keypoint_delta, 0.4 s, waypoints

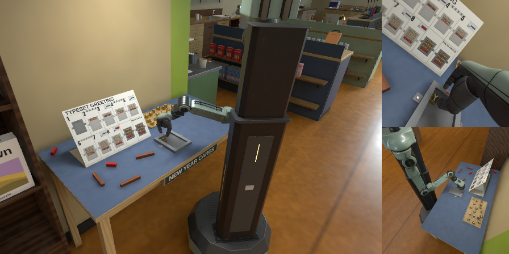R -126 772 1211, -4 100 2, -76 -4 65, 17, tips 20 31 149, 20 82 150, 8 52 81, -14 51 72. Base. Camera 835, 2 51 86, 100 -4 0

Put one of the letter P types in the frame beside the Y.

R490499637510501511486500483t500500500i500500500m500500508r501498507 B500500500
